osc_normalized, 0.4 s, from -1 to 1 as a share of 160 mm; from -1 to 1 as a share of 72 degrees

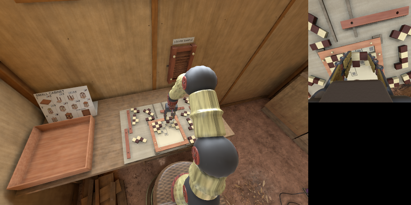R 568 -52 92, 0 1 -100, -12 -99 -1, 54. Base. Camera 54 177 970, 62 -11 -77, -18 -98 0

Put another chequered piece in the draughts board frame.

[0.022, -0.188, -0.088, 0.006, -0.004, 0.116, 0.31, 0.000, 0.000, 0.000]
